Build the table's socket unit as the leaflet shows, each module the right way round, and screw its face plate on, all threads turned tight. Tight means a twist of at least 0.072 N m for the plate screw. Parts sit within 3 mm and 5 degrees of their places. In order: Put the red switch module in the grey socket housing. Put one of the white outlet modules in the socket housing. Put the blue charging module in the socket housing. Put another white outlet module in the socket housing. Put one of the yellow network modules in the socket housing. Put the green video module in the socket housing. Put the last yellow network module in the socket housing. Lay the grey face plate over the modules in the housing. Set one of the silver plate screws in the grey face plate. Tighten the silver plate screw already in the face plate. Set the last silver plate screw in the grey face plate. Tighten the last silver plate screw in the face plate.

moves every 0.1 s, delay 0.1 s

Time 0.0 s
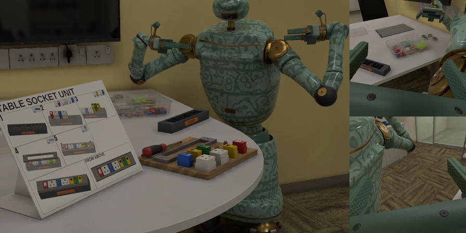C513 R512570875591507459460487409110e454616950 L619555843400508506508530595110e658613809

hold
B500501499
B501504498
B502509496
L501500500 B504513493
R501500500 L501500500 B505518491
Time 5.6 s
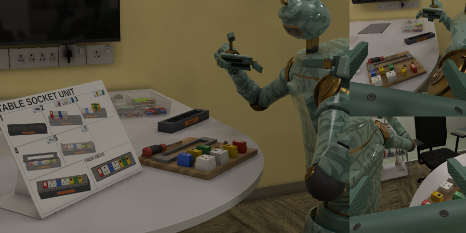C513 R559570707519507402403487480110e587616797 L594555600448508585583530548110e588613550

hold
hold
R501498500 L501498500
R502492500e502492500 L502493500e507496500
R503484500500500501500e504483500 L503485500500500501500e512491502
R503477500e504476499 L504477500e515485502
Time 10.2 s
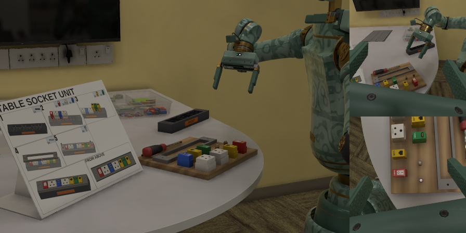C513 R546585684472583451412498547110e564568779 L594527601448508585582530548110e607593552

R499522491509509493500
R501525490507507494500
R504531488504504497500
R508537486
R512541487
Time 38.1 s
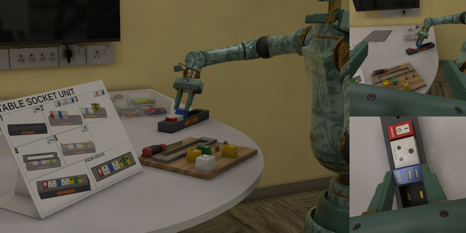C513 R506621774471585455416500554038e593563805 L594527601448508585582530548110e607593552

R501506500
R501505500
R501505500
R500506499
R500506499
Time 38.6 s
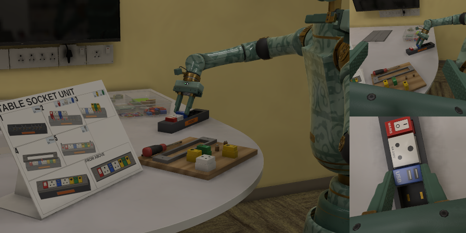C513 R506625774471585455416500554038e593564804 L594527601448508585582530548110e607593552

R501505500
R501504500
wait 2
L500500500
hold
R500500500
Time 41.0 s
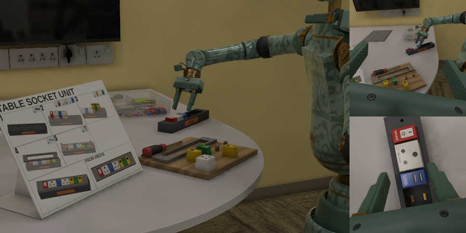C513 R506619771471585455416500554056e593563805 L594527601448508585582530548110e607594552

R506492451
R507499445
R506500445500501501500
R506500446
R507499445
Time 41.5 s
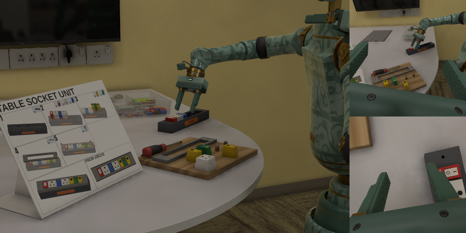C513 R509616745470585456416499555056e590563803 L594528601448508585582530548110e607594552

R507499445
R507499445499501500500
R506499445
R506499446e473505477
R507499446500500500500
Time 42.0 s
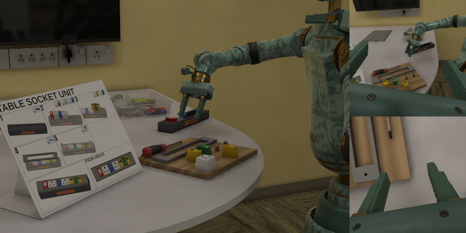C513 R512616716470584456417500556056e579568795 L594527601448508585582530548110e607594552

R507499446
R507499445500501500500
R507500445
R507499446
R507499446
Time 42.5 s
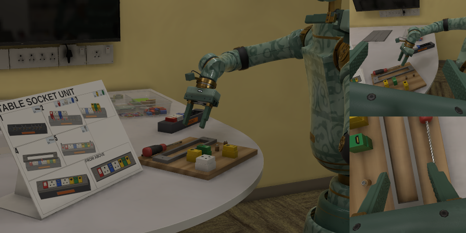C513 R516616687470585456417500556056e565571779 L594528601448508585582530548110e607593552

R507499446500501500500
R507499446
R507499446
R507499446
R507499446
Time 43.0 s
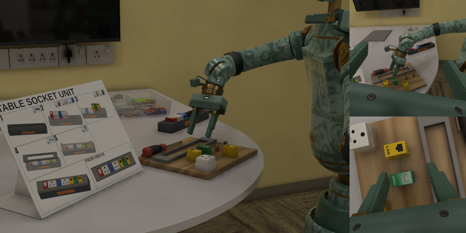C513 R519616659470585457418500557056e554573755 L594528601448508585582530548110e607593552

R507500447499501500500
R507501452
R505502459
R504505471
R502508483
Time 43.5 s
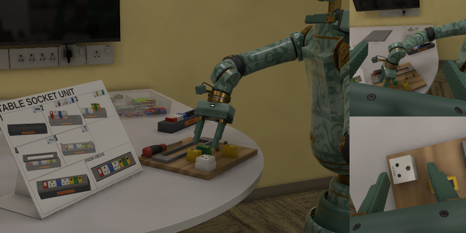C513 R522616634470585457418500558056e551573730 L594528601448508585582530548110e607593552

R501506493
hold
hold
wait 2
R500500500
R500504500
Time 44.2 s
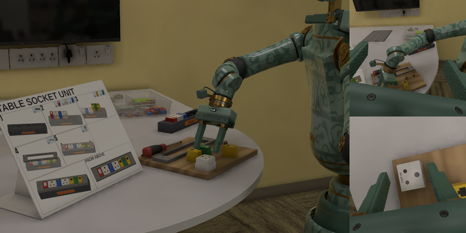C513 R522619631469585457418500558056e552574726 L594528601448508585582530548110e607594552

R500509501e500500500
R501512501e500499500
R500511501e500499500
R501510501
R500508500
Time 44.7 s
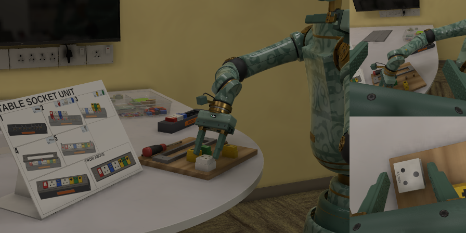C513 R522624631469585457418500558056e552575726 L594528601448508585582530548110e607594552

R500505500
hold
hold
R501499500500500500460
R501500501501500500460
R500500500500500500460
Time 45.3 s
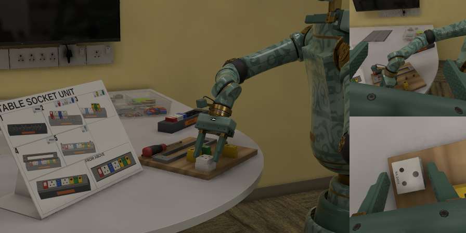C513 R522625631470585457418500558054e553576726 L594528601448508585582530548110e607594552

R500500500500500500490
R500500500500500500490
R500499500500500500490
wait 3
R501500501
hold
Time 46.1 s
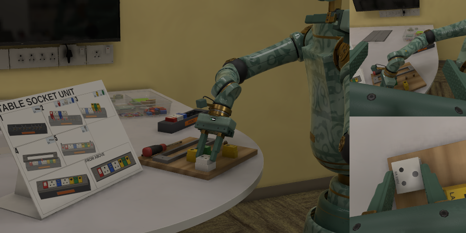C513 R522625631470585457418500558038e553576725 L594528601448508585582530548110e607594552

hold
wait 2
R500491500
R500480500
R500466504
R499460511
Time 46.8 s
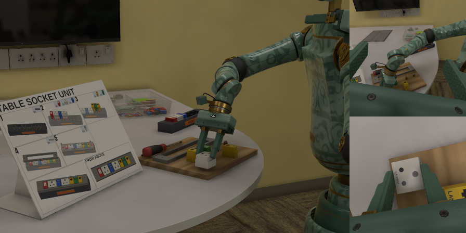C513 R522622631470585457418500558038e552574726 L594528601448508585582530548110e607594552

R498470528
R497486545
R495497555500499500500
R495500557
R496501557
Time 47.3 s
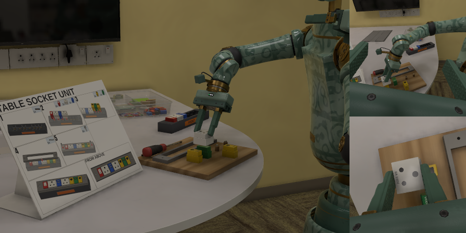C513 R521610648469585456418500558038e550567743 L594528601448508585582530548110e607594552

R496501557501499500500
R496501558
R496501558
R496501558
R496501558
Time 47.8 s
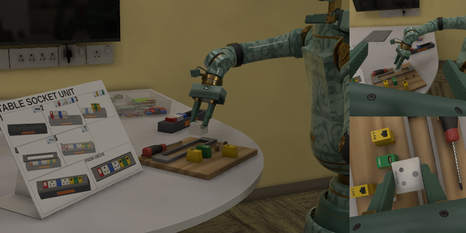C513 R519610677469585456418499557038e558566770 L594528601448508585582530548110e607594552

R496501558500499500500
R496501557
R496501557
R496500557501499499500
R495500557
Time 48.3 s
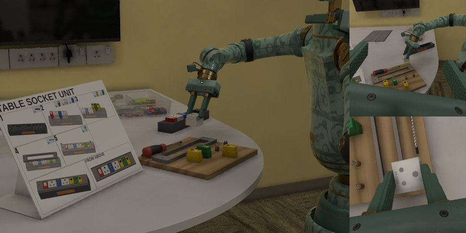C513 R517611707470584456417500556038e574564792 L594527601448508585582530548110e607594552

R496501557
R496501557500500500500
R496500557
R496500557500499500500
R496500557
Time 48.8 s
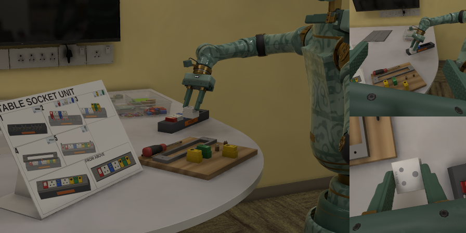C513 R514611737471585456416500555038e589560803 L594527601448508585582530548110e607594552

R496500556
R496501556
R497501556501499500500
R497501553
R497505543
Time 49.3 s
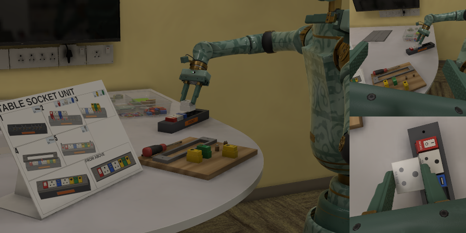C513 R512611767471585455416500554038e598558808 L594527601448508585582530548110e607594552

R498511531
R499516518
R500516508
R500511502
hold
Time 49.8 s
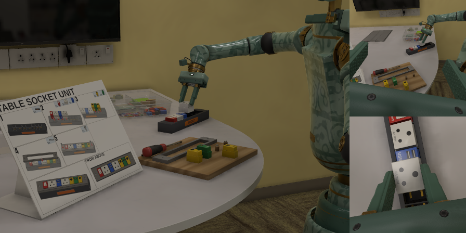C513 R511617782471585455415500553038e598559807 L594528601448508585582530548110e607594552

hold
hold
R500500500
R500502500
R501504500
R501505500
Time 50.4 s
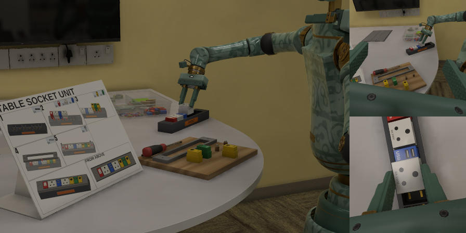C513 R511619782471585456416499554038e598560807 L594527601448508585582530548110e607594552

R500505500
R500505500
R501505500
R501505500
R500506500
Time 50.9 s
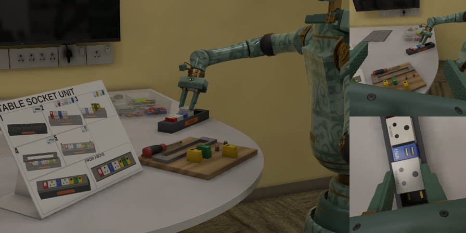C513 R511622782471585456416499554038e598561807 L594528601448508585582530548110e607594552

R500506500
R500505500
R501505500
R501505500
R501505500
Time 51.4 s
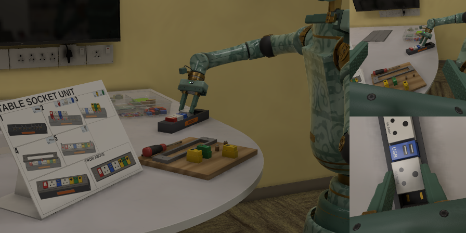C513 R511625782471585456416499554038e597562807 L594527601448508585582530548110e607594552

R500504500
hold
R501502500
hold
hold
R500500500500500500500
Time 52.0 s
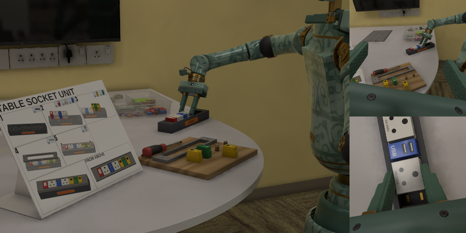C513 R511626782471584455416500554038e597562806 L594528601448508585582530548110e607594552

hold
hold
hold
R500500500500500500514
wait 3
R501497500
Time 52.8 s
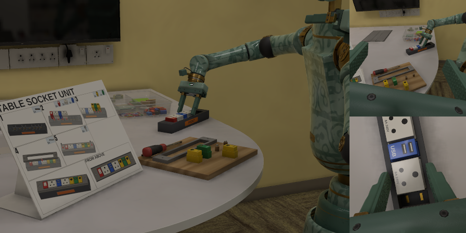C513 R511626782471584455416500554052e597562806 L594527601448508585582530548110e607594552

R501490500
R501482496501500500504
R503474487
R507473475
R511483460
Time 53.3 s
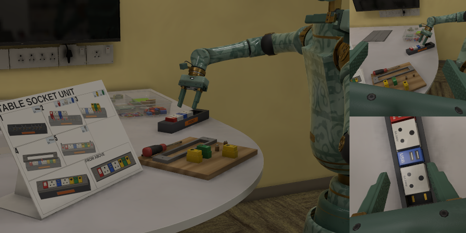C513 R512618778471585456416499554056e599560807 L594527601448508585582530548110e607594552

R513494449
R514499446500501499500
R515499446
R515499445
R515500445500501500500
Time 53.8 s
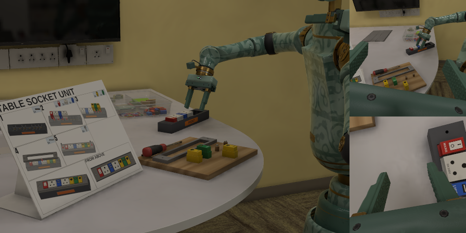C513 R519615752471586457416500555056e599559808 L594528601448508585582530548110e607594552

R515500445
R515499445e479507489
R515499445e475507486
R514499445500501499500
R515500445
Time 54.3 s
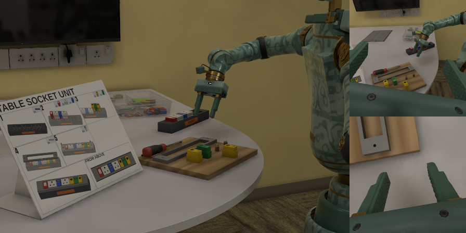C513 R527616723471586458417499556056e590563803 L594527601448508585582530548110e607593552

R515500446
R515499446500501500500
R515499445
R515499445
R515499445500501500500
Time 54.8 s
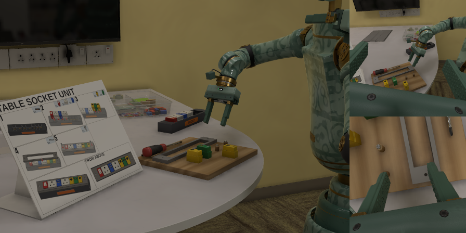C513 R534616694471586459418500557056e572570788 L594528601448508585582530548110e607594552

R515499446
R515500447
R514501451500500500500
R512503459
R509506471e490502471
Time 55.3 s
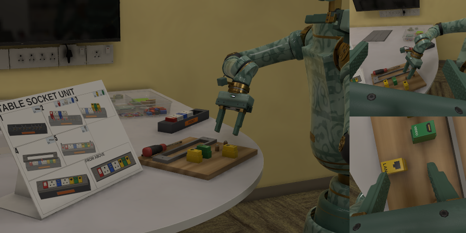C513 R541616667471587460418500558056e558575763 L594528601448508585582530548110e607593552

R506507483e495502483
R502504493
R501501498
hold
hold
R500505501
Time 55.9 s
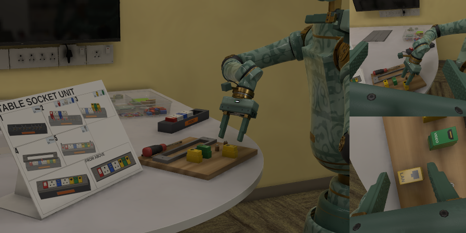C513 R543619660471587459418500558056e555576755 L594527601448508585582530548110e607593552

R501510501
R501512501500500499500
R501512501
R500511500
R501509500
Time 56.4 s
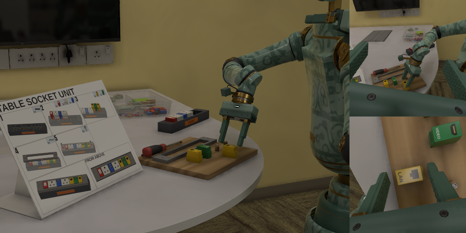C513 R543623660472587459418500558056e556579755 L594528601448508585582530548110e607594552

R501505500
hold
hold
R500499500500500500460
R500499500500500500460
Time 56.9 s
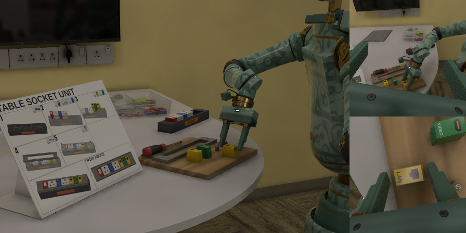C513 R543626660472587459418500558056e557580755 L594528601448508585582530548110e607594552

R500499500500500501460
R500499500500500501490
R500499500500500500490
R500500500500500500490
R500500500500500500500
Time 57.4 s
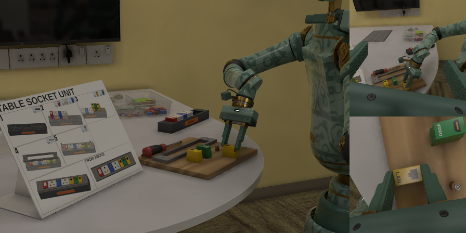C513 R543626660471587459418500558038e557580755 L594528601448508585582530548110e607594552

hold
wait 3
R501491500
R501482501
R500469503
R499462508
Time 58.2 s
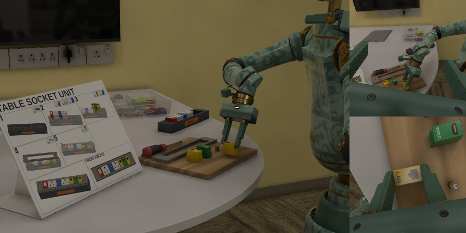C513 R543622660471587459418500558038e556578755 L594528601448508585582530548110e607594552

R494469524
R491485541
R489495551500499500500
R489499553
R489501553
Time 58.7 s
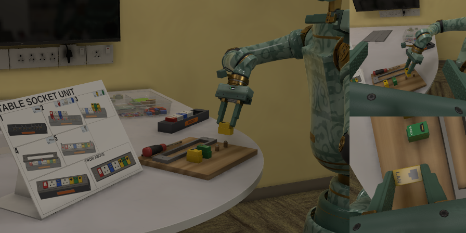C513 R540610676471587459418500557038e559570770 L594528601448508585582530548110e607594552

R489501553
R489501554501499500500
R489501554
R488501553
R489501553
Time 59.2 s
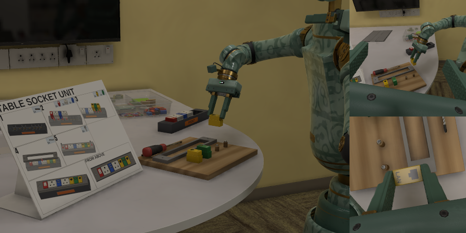C513 R534611703472587459417500556038e576566793 L594527601448508585582530548110e607594552

R489500553500499500500
R489500554
R489501554
R489501553
R489500553501499499500
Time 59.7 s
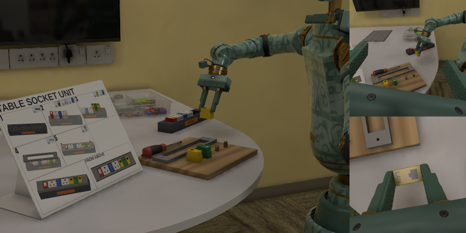C513 R528611732472587458417500555038e595561806 L594527601448508585582530548110e607594552

R489500553
R489500553
R489501553
R489501553500499500500
R489501552
